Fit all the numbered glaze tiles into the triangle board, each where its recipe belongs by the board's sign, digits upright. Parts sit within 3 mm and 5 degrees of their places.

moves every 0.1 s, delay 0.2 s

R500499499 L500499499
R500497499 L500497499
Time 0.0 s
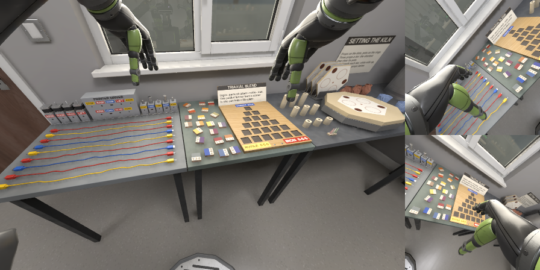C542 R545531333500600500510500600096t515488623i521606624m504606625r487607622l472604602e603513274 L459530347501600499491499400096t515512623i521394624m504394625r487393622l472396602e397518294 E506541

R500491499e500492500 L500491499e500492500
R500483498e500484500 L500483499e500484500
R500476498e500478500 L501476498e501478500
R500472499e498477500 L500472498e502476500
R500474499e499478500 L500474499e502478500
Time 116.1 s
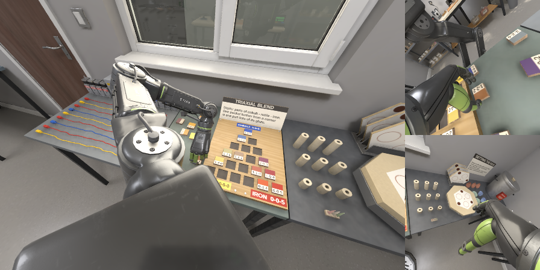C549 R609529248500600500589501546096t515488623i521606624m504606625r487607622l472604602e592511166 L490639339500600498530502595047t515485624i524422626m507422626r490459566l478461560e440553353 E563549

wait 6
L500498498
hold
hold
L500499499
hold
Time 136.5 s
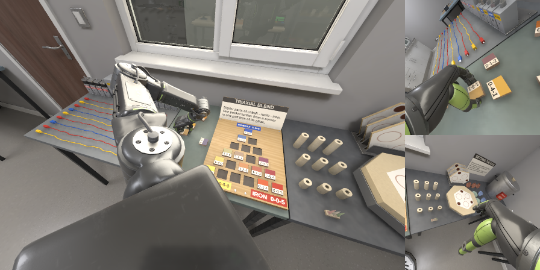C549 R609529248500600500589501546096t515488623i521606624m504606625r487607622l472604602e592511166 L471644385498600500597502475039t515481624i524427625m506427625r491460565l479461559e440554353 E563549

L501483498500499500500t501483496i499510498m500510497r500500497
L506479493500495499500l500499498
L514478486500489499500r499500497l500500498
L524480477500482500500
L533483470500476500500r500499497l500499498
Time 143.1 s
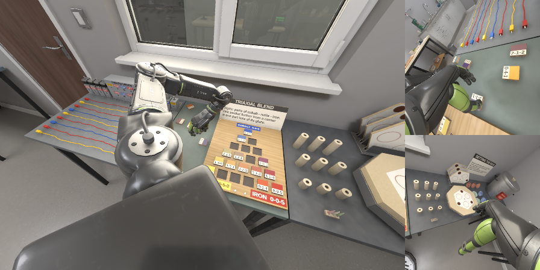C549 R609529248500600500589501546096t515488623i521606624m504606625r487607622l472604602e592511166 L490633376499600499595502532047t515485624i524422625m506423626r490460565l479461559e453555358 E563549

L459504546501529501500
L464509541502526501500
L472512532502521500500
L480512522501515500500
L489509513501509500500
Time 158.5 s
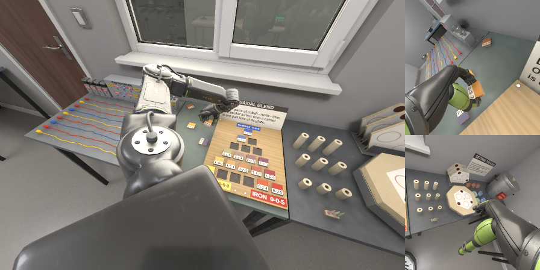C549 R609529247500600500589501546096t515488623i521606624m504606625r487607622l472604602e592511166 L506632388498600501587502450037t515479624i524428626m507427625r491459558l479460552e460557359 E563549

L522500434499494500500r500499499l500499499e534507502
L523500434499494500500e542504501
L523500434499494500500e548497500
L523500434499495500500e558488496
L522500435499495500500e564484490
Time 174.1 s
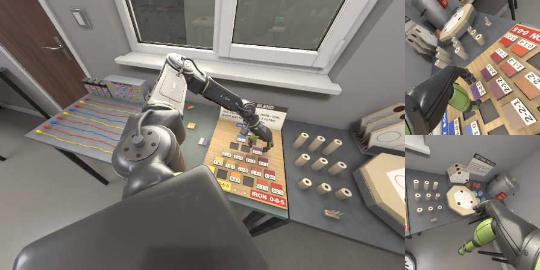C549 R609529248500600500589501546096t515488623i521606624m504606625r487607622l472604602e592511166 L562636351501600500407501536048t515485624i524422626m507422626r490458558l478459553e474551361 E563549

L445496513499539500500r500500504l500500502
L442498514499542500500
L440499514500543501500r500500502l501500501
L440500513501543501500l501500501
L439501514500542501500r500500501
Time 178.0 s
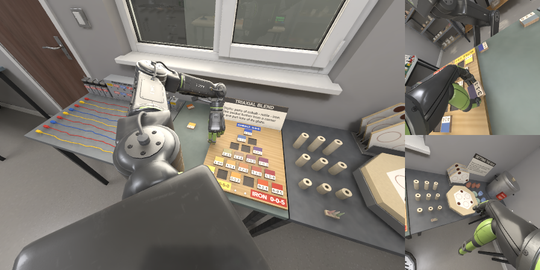C549 R609529248500600500589501546096t515488623i521606624m504606625r487607622l472604602e592511166 L510633364500600499497501600037t515479624i523427625m507427625r490459558l479460553e455554358 E563549

L547499488500458499500
L547500488500457499500
L547502488500458499500i500509499r500499499l500499499e506497503
L542505489500463499500
L536506491501468499500
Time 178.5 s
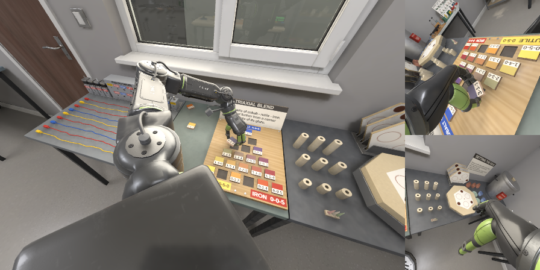C549 R609529248500600500589501546096t515488623i521606624m504606625r487607622l472604602e592511166 L536633358500600499428501569037t515479624i523427625m506427625r490458557l478459552e455554358 E563549

L526506492501477499500
L518505494500484498500
L508503497500491499500
L503501498
hold
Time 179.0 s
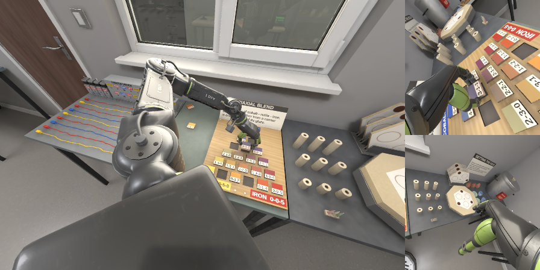C549 R609529248500600500589501546096t515488623i521606624m504606625r487607622l472604602e592511166 L550637355502600499405502531037t515479624i524428626m506427625r490458556l478458551e461553360 E563549

hold
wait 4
L499501499500499500500
L499504500501498500500
L499506500
L499506499
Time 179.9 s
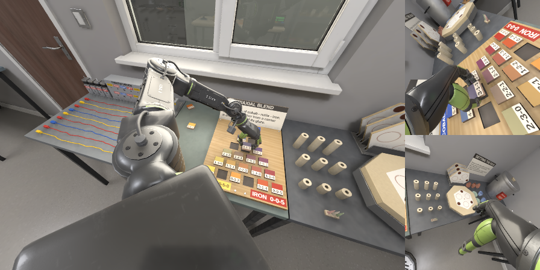C549 R609529248500600500589501546096t515488623i521606624m504606625r487607622l472604602e592511166 L551637354502600499404502529037t515479624i524428626m506427625r490458556l478458551e462553360 E563549

L499506499
L500504499
L500501499
hold
hold
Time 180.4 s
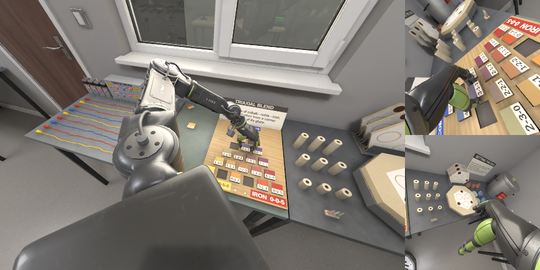C549 R609529248500600500589501546096t515488623i521606624m504606625r487607622l472604602e592511166 L551641355502600500404502528037t515479624i524428626m506427625r490458556l478458551e464554360 E563549

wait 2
Lt500492499i499505499m500504499
L499499499t501500500i500501500m500501500
Lt500502500i500498500m500498500
Lt500503500i500496500m500497500
hold
Lm500498500
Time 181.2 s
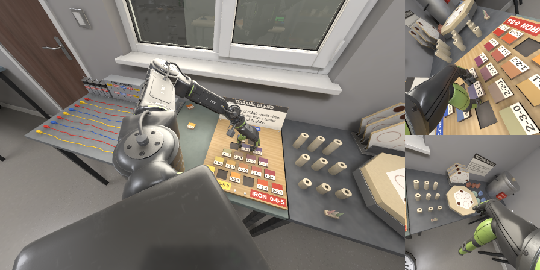C549 R609529248500600500589501546096t515488623i521606624m504606625r487607622l472604602e592511166 L551641355502600500404502528040t515481624i524426626m506426625r490458556l478458551e464554360 E563549

L499495499t500502500
L499489499499500500500
L495483498499502500500t500502500i500498500m500499500r500502502l500501501
L485482495500506500500i500499500m500499500r500502506l501502505
L472484492500512500500l501503504
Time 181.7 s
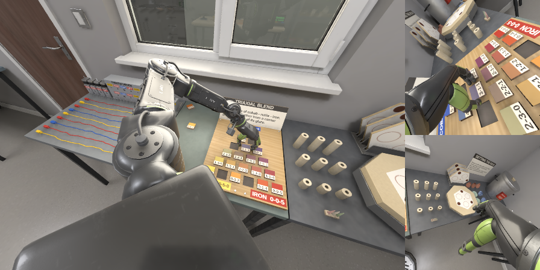C549 R609529248500600500589501546096t515488623i521606624m504606625r487607622l472604602e592511166 L550639355502600499404502528045t515484624i524423626m506423625r490458556l478458551e463553360 E563549

L458488490500518500500l500501504
L447493489500522500500r500500502l500500503
L440497487500525500500r500500502
L437498486500527500500r500500502
L437499486500528501500r500500502l500500501e464504479
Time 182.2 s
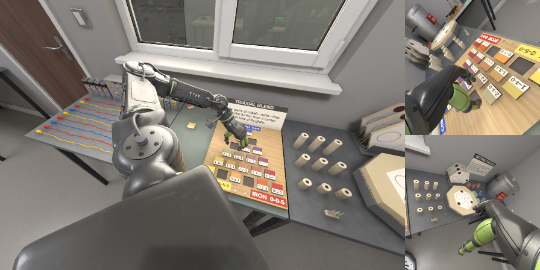C549 R609529248500600500589501546096t515488623i521606624m504606625r487607622l472604602e592511166 L530633351502600499416502555047t515485624i524422626m506422625r490460563l478460557e446553356 E563549

L436499485500528501500r500500502e466505478
L436499485499527501500r500500502e467504476
L436499486499527501500l501500501e470501476
L436500486500528501500e472499475
L436500486500528501500l501501501e475497475
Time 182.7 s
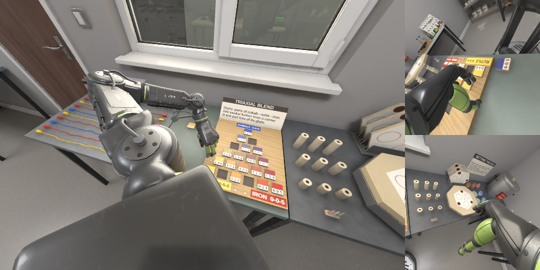C549 R609529248500600500589501546096t515488623i521606624m504606625r487607622l472604602e592511166 L496632343502600498453502588047t515485624i524422626m506422625r490460566l478460558e426555344 E563549

L436500486500527501500e475493473
L435501486500527501500e478493472
L436501487500527501500e478491471
L439505487500526502500e483488474
L446510488500523502500e487487479
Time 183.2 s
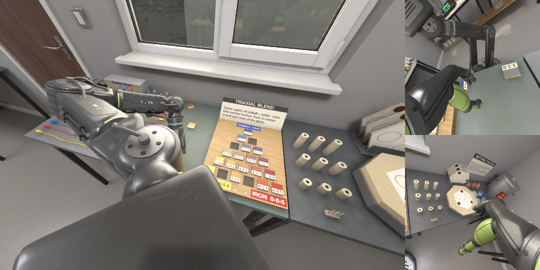C549 R609529248500600500589501546096t515488623i521606624m504606625r487607622l472604602e593511166 L463632336501600498501502600047t515485624i524422626m506422625r490460566l479461560e412553329 E563549

L458512491500518501500e492491485
L471512494500513501500e495494491
L483509497500508501500
L492504498501504501500
L498502499
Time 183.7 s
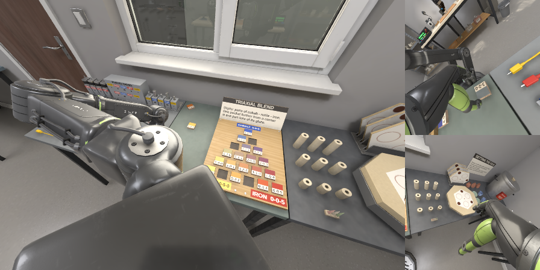C549 R609529248500600500589500546096t515488623i521606624m504606625r487607622l472604602e593511166 L440638332500600498535502594047t515485624i524422626m506422625r490460566l479461560e406548318 E563549

L500500499
hold
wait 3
L502499500
hold
hold
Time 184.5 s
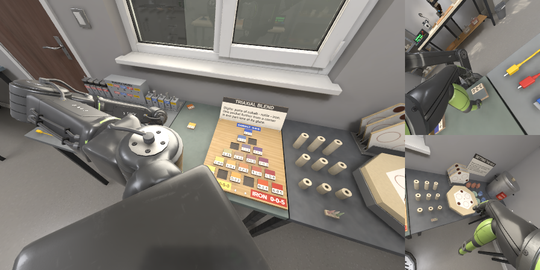C549 R609529248500600500589500546096t515488623i521606624m504606625r487607622l472604602e593511166 L438639331499600498536502593047t515485624i524422626m506422625r490460566l479461560e405548318 E563549

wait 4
L501503499
L501508499
L501510499
L500510499
L500507499
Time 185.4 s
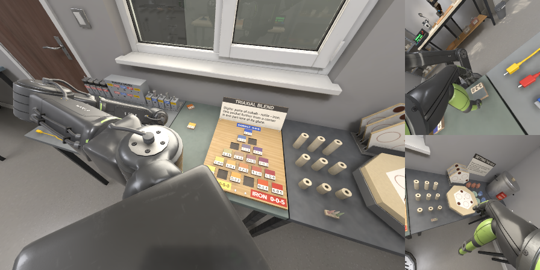C549 R609529248500600500589500546096t515488623i521606624m504606625r487607622l472604602e593511166 L439640331499600498536502593047t515485624i524422626m506422625r490460566l479461560e406548319 E563549

L501504499t500495500i500505500m500505500
hold
Lt500495500i500506500m500505500
L500499500t501500500i500501500m500501500
Lt501494499i500503499m500503499r500500499l500500499
